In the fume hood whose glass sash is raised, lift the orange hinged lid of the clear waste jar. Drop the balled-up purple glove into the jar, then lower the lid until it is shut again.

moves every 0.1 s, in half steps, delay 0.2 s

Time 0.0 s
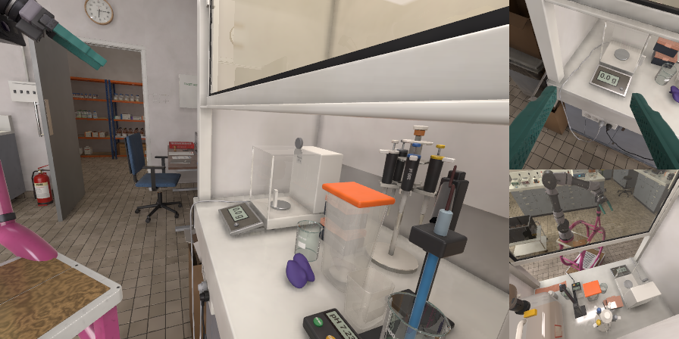C514 R404476404562557554565500424080e394418280

hold
E497510
E490534
E481569
E472601
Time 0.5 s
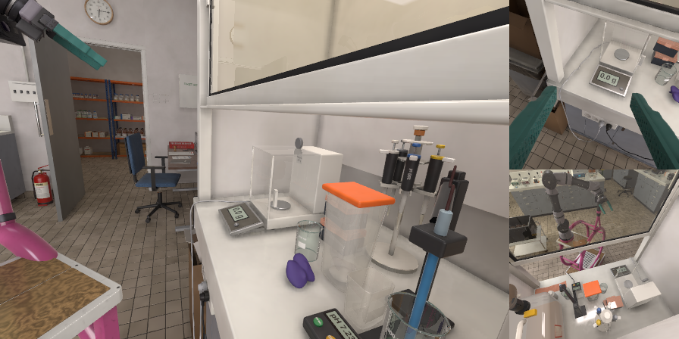C514 R404476403562557554565500424080e394418280

E466621
E465622
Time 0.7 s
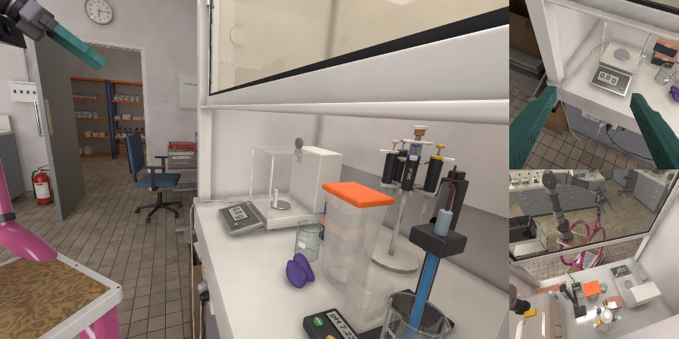C514 R404476403562557554565500424080e394418280

E470606
E480573
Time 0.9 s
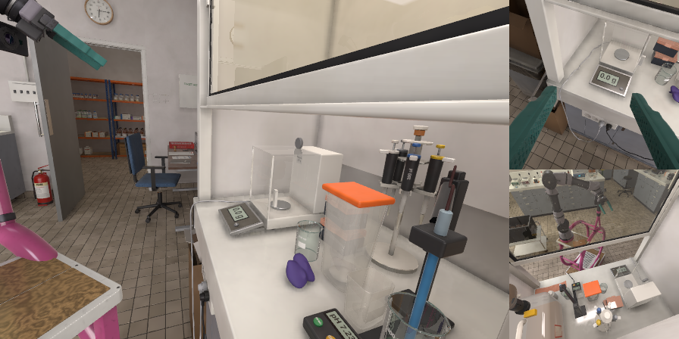C514 R404476403562557554565500424080e394418280

hold
hold
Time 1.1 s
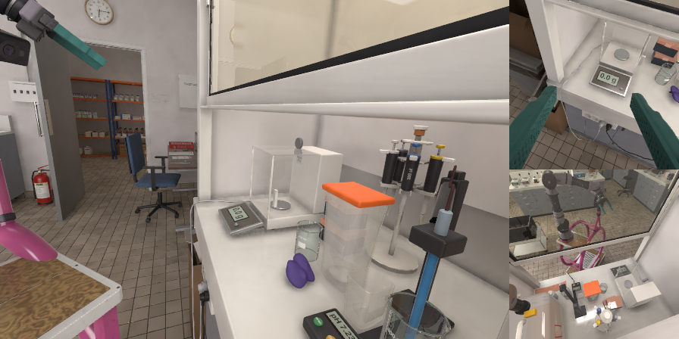C514 R404476403562557554565500424080e394418280

hold
hold
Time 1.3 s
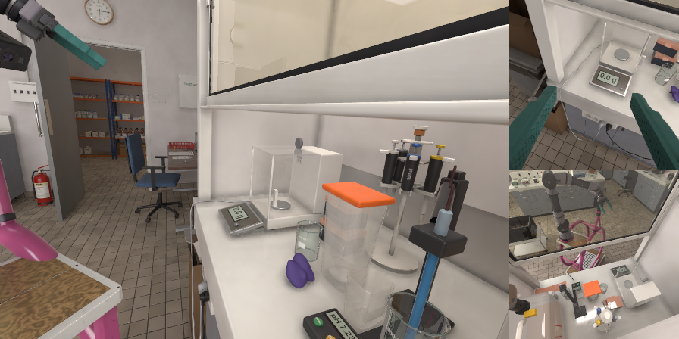C514 R404476403562557554565500424080e394418280

hold
hold
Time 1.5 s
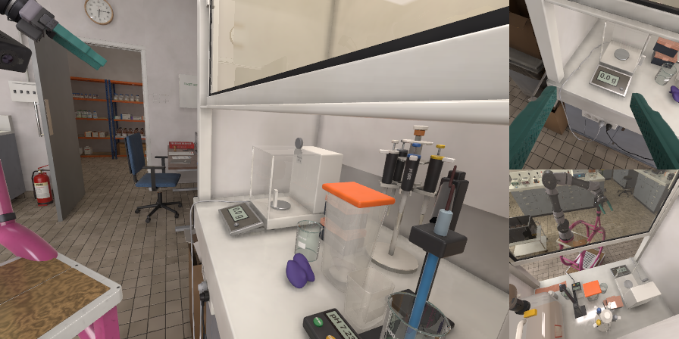C514 R404476403562557554565500424080e394418280

R520514493502502508465
R543532484505506518500
R567552475505510528500
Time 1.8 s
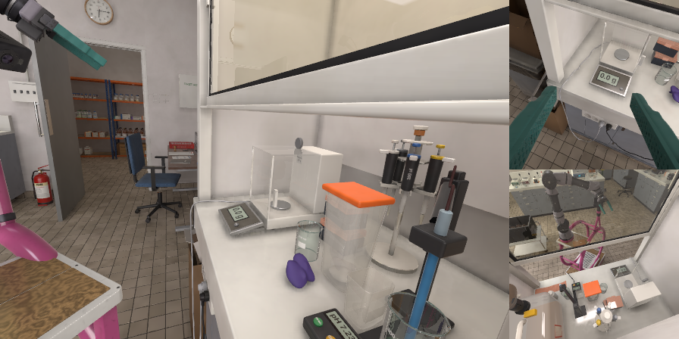C514 R404477403562557554565501424080e394418280

R575564474506514534500
R581572474506518536500
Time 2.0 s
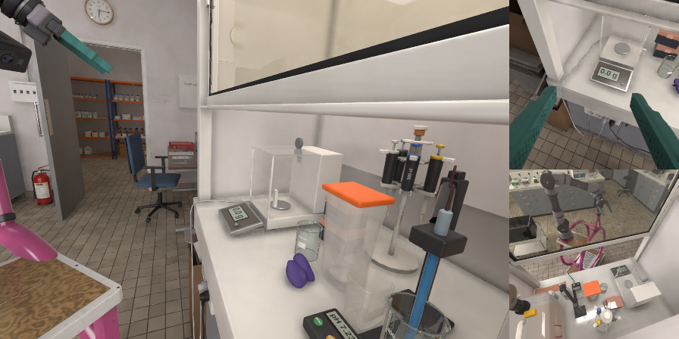C514 R410481401559560554563507423080e395418277

R579576478506518534500
R577580482504520534500
